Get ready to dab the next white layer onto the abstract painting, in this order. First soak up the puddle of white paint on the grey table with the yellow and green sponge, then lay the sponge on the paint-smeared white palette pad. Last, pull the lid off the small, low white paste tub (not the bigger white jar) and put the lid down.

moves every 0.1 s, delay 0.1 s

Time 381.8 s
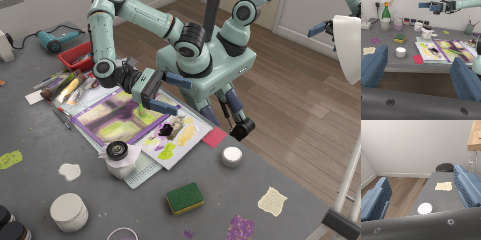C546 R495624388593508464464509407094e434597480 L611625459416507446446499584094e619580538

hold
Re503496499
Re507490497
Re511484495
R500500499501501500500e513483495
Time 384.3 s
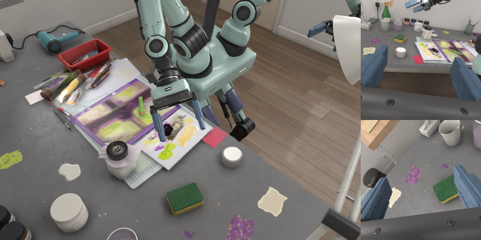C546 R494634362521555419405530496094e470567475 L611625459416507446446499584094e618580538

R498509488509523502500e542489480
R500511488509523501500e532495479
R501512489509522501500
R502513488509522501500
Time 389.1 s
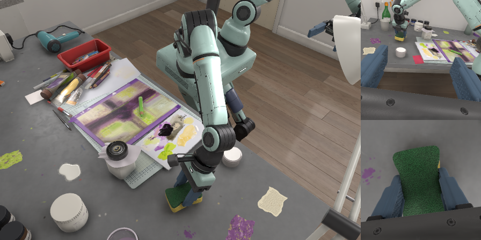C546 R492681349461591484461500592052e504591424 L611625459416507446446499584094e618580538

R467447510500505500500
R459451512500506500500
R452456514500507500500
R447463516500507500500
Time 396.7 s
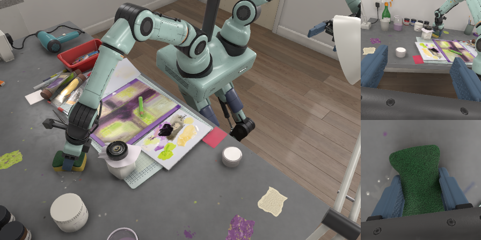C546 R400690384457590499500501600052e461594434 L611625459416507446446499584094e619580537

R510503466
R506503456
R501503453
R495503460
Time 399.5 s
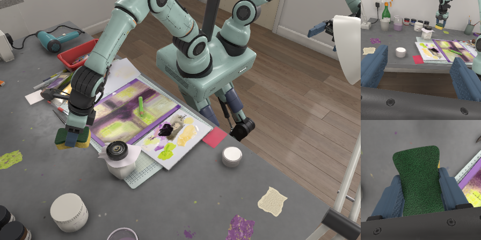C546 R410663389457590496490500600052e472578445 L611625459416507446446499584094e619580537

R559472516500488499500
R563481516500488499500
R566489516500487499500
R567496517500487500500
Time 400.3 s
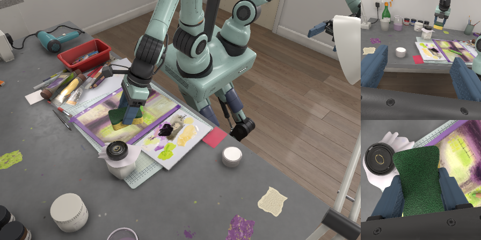C546 R451654400460590484462500592052e500562466 L611625459416507446446499584094e619580537

R563522517500488499500e505495524
R562527516500488500500
R557534515500490500500
R550541513500492500500
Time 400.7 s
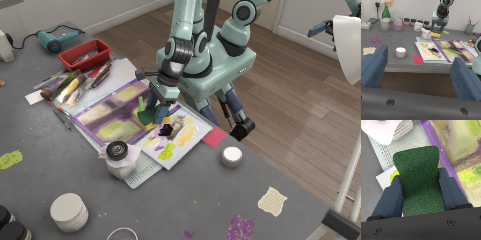C546 R472662406463590478450500586052e503560475 L611625459416507446446499584094e618580538

R537547510
R525550507
R514546504e492512457
R507539502e483513461
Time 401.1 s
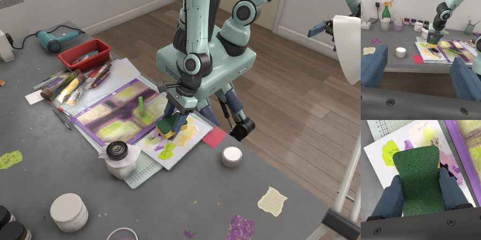C546 R484679410464590477445499584052e504563464 L611625459416507446446499584094e618580538

R504527501e481510472
R502516500
R501508499
hold
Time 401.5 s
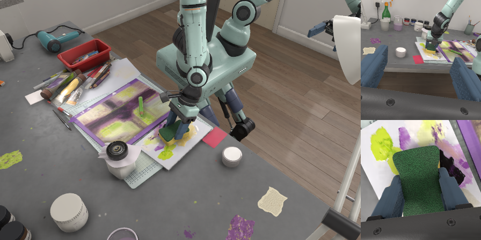C546 R485686410464590477445500584052e500566457 L611625459416507446446499584094e618580538

hold
hold
hold
R500500500500499499529
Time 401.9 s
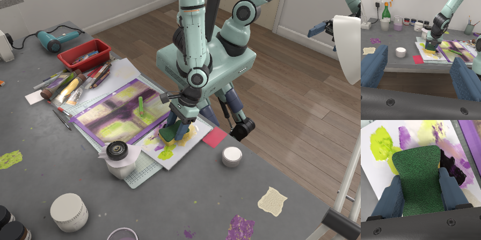C546 R485686410464590477445500584052e498566456 L611625459416507446446499584094e618580538

hold
R500500500500500500500
hold
R500497500
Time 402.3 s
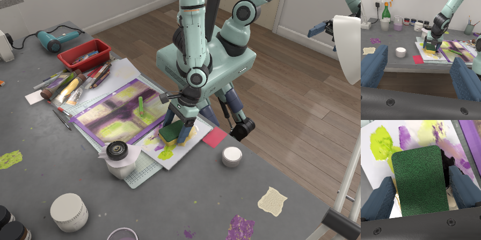C546 R485686410465591476445500583081e499566456 L611625459416507446446499584094e618580538

R500492500
R500481500500499500500
R501469499500498500500
R506461496500494500500 L498502497
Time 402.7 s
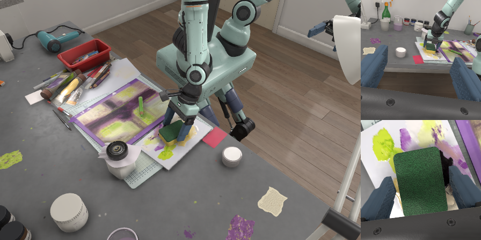C546 R485681410464590476444500583081e505564462 L611625459416507446446499584094e618580538

R511460493500489499500 L493506492500501499500
R516465490501483499500 L484513483501501498500
R520471488501479500500 L474522473502502496500
R524477485501477500503 L466529464503503495500
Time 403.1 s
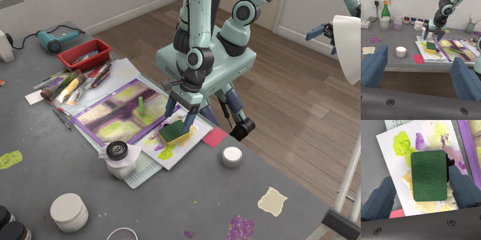C546 R490669407469591471432500573081e505561475 L607628454416509447447499585094e619581535

R527482484501477500500 L461533458503503494500
R528486483501476500500 L459534456503503493500
R529488483501476500500 L458534455503503493500
R530490483501476500500 L458535456503503493500
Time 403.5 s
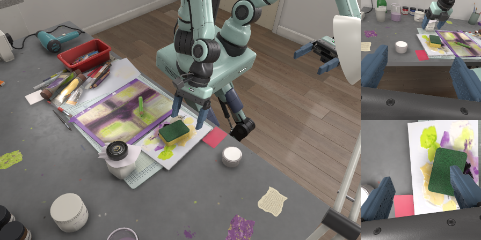C546 R499664402478591465414499552084e501560477 L594640440414516451450500587094e621586525

R531492483501476500500 L458535456503503493500
R531494482501476500503 L458535456503503493500
R532495482501476499500 L458534456503503493500
R532496482501476499500 L458535456503502494497
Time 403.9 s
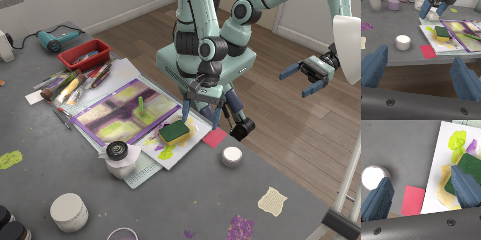C546 R509661396488592462404499526087e497561474 L580651425414525455454501589094e620593511

R532498483501476499500 L457535456503502494500
R532500483501476500500 L457535457503502493500
R532502483501476500500 L457534457503503493500
R531504483501476499503 L456534458503503493500
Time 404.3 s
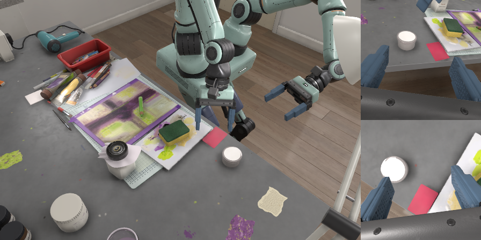C546 R520661391499592461400499498087e494562468 L566663410415533459457500590091e615601496

R531507484501476499500 L455534458503503494500
R529511485501477499500 L455532459503502494500
R526517487501478500500 L456530462503502494500
R521519490500482500500 L461525468
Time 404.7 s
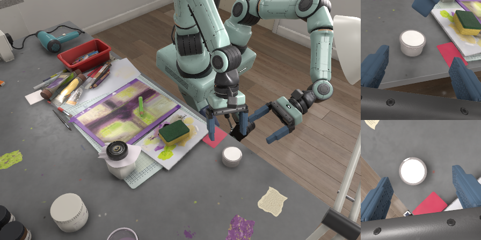C546 R530664386510593464404500472090e493565459 L552674396416540464460500592091e604611482

R515518493500488500500 L469519477501501497500
R509513496500493499500 L480512486
R505507498
hold
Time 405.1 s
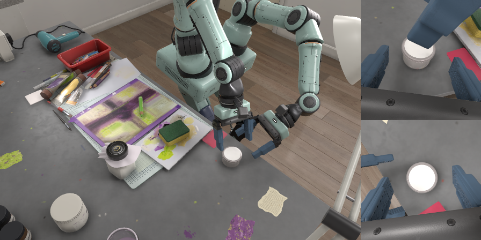C546 R534669384514593466408500461090e493568453 L544679390416542465461500592091e598617476

R500501500500500500500
hold
hold
R500506500 L497503498500500500497
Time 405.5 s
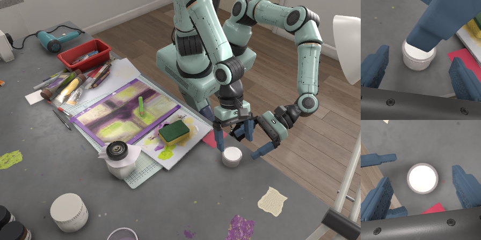C546 R534669384515593466408500461090e493568453 L543679390417542465461500592091e597617476

R501513500500500500496 L493509496500500500492
R501525500 L487517493
R501533500 L483523491
R502534500 L483524492
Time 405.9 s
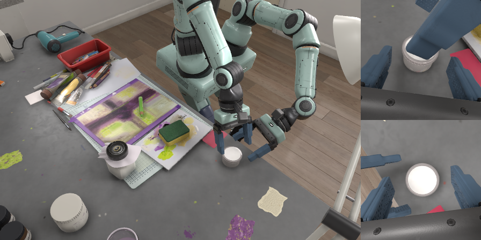C546 R534674384515593466408500461086e494569450 L541682389417542465461500592083e596619475

R502529500 L486521493
R501521500 L491515495
R500513500 L495510497
hold
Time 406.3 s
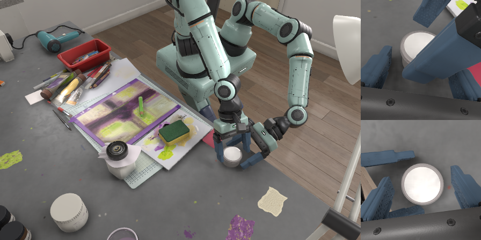C546 R535684384515593466408500461086e495574443 L536689386417542465461500592083e592627471

hold
R500501501
R500501501500500500493 L500500500500500500487
hold
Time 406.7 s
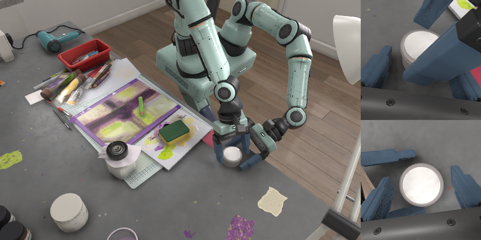C546 R535685384515593466408500461078e495574442 L536690386417542465461500592070e592627471

hold
hold
R501500500500500500470 L500500500500500500472
hold
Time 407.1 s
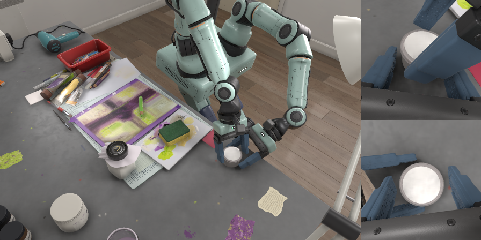C546 R535685384515593466408500461063e495574442 L536690386417543465461500592059e592627471

hold
hold
hold
hold
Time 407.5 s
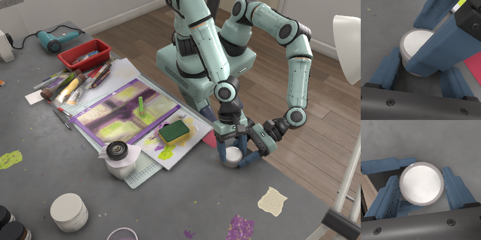C546 R535685384515593466408500461063e495574442 L536690386417542465461500592058e592627471

R500498500
R500495499
R500491499
R501487500
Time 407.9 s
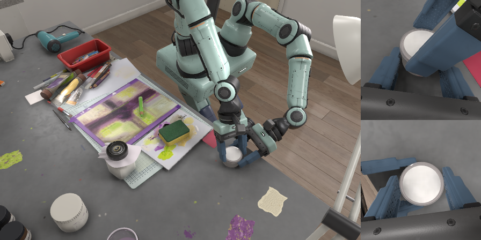C546 R534684384514593466408500461063e495574443 L536689386416542465461500592058e592627471

R501482500
R501478500
R499477501
R499476500
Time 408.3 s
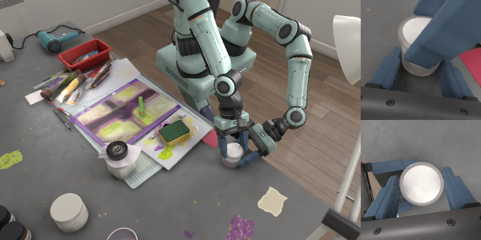C546 R535678384515593465408500461063e494572446 L536690386417542465461500592057e592627471

R500478500
R500483500
R500490501
hold
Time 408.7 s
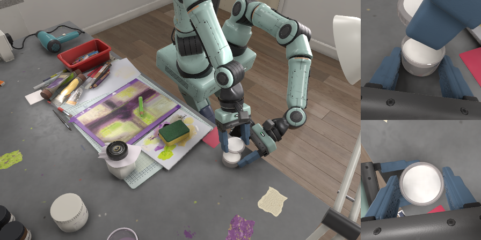C546 R535671384515593465408500461063e494569451 L536690386417543465461500592057e592627471

hold
R500500500
hold
hold
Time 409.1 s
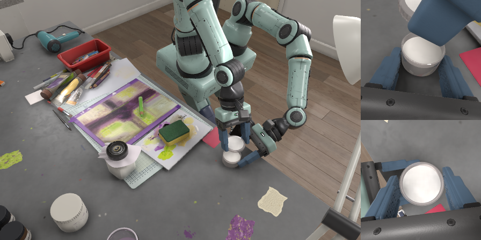C546 R535671384515593466408500461063e494568452 L536690386417543465461500592057e592627471

R500502492500501500500
R500505484501502500500 L500500500500500500510
R500511469502504501500 L500500500500500501505
R499517457502506501500 L500500500500500501519
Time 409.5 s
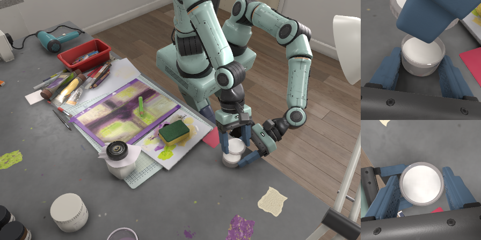C546 R535672381514593466407500462063e494569450 L536690386417543465461500592057e592627471

R499525450503508501500e501533452
R499530450503509501500 L500500500500500500529
R499534458503508501500
R500535468503507501500 L501500501
